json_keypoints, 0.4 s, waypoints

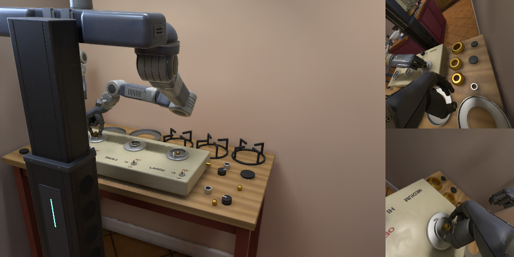R 306 219 110, 1 0 -100, -9 100 0, 13, tips 15 27 124, 15 67 125, 7 44 74, -10 40 66, -21 39 59. L 473 454 157, 15 8 -99, 85 49 17, 21, tips 15 -29 124, 23 -65 125, 6 -65 126, -10 -40 66, -21 -39 60. Base. Camera -706 -613 637, 87 32 -37, 36 -93 3
{"right": {"points": [305.0, 218.9, 229.9, 307.2, 202.1, 109.9, 304.1, 235.4, 109.8], "thumb": [14.9, 26.9, 124.0], "index": [15.4, 67.1, 125.5], "middle": [6.7, 43.6, 74.1], "ring": [-9.9, 40.3, 66.2], "little": [-21.4, 38.6, 59.0]}, "left": {"points": [454.9, 444.8, 275.7, 490.5, 464.4, 161.0, 455.7, 444.3, 154.0], "thumb": [15.0, -29.2, 124.4], "index": [23.4, -64.8, 125.1], "middle": [6.3, -65.0, 125.5], "ring": [-10.1, -39.9, 66.3], "little": [-21.3, -39.3, 59.9]}, "base": [0.0, 0.0, 0.000]}

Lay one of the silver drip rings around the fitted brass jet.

{"right": {"points": [306.9, 218.8, 229.1, 308.0, 204.1, 109.2, 305.7, 232.8, 109.1], "thumb": [14.9, 30.4, 124.0], "index": [15.4, 62.6, 125.5], "middle": [6.6, 43.3, 73.5], "ring": [-9.9, 40.2, 66.2], "little": [-21.2, 38.6, 59.1]}, "left": {"points": [454.7, 444.3, 275.9, 490.4, 464.1, 161.2, 455.5, 443.9, 154.2], "thumb": [15.4, -29.2, 124.4], "index": [23.4, -65.1, 125.9], "middle": [6.3, -65.2, 125.6], "ring": [-10.2, -39.9, 66.4], "little": [-21.0, -39.4, 59.9]}, "base": [0.2, 0.1, 0.000]}
